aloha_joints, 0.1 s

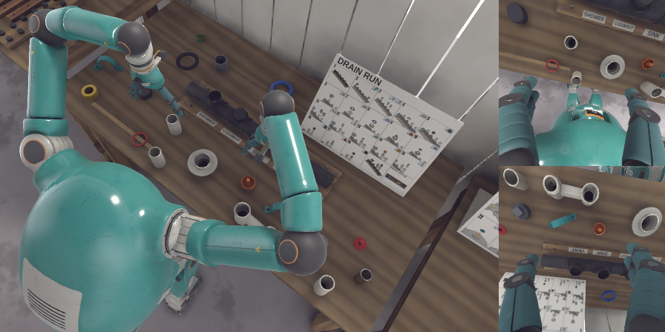R joints 51 131 13 113 136 -97 -50, 374 -316 248, 0 0 -100, 0 100 0, 126, tips 0 -75 146, 12 74 147, -12 74 147. L joints 157 56 -71 107 -50 103 2, 369 43 279, 0 0 -100, 0 -100 0, 126, tips 0 75 145, 12 -74 147, -12 -74 147. Torso joints 252. Base. Camera -56 -474 1101, 40 21 -89, 47 -88 1
[2.737, 0.982, -1.231, 1.867, -0.881, 1.792, 0.038, 1.00, 0.000, 0.075, 0.145, 0.012, -0.074, 0.147, -0.012, -0.074, 0.147, 0.882, 2.292, 0.228, 1.980, 2.373, -1.695, -0.872, 1.00, 0.000, -0.075, 0.146, 0.012, 0.074, 0.147, -0.012, 0.074, 0.147, 0.252, 0.000, 0.000, 0.000]

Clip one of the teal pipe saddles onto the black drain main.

[2.736, 0.985, -1.231, 1.870, -0.881, 1.792, 0.037, 1.00, 0.000, 0.075, 0.145, 0.012, -0.074, 0.147, -0.012, -0.074, 0.147, 0.878, 2.296, 0.232, 1.980, 2.375, -1.692, -0.872, 1.00, 0.000, -0.075, 0.146, 0.012, 0.074, 0.147, -0.012, 0.074, 0.147, 0.252, -0.001, 0.015, -0.019]
